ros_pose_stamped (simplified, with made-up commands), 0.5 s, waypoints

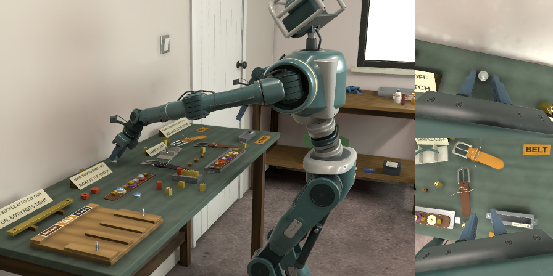R 391 -258 123, 40 15 -91, 33 -94 -1, 30. L 736 219 32, 59 -3 -81, -3 -100 1, 36. Base. Camera -356 1813 632, 39 -88 -27, -92 -40 0
right_pose: {position: {x: 0.3907, y: -0.2581, z: 0.1233}, orientation: {x: -0.963, y: -0.162, z: -0.213, w: 0.044}}
right_gripper: {position: 0.0301}
left_pose: {position: {x: 0.7362, y: 0.2194, z: 0.0325}, orientation: {x: 0.951, y: -0.014, z: 0.308, w: 0.009}}
left_gripper: {position: 0.0355}
base: {forward: 0.0000, left: 0.0000, turn_left: 0.000}

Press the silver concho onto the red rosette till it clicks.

right_pose: {position: {x: 0.3909, y: -0.2579, z: 0.1231}, orientation: {x: -0.963, y: -0.162, z: -0.213, w: 0.044}}
left_pose: {position: {x: 0.7451, y: 0.2180, z: 0.0166}, orientation: {x: 0.951, y: -0.014, z: 0.308, w: 0.009}}
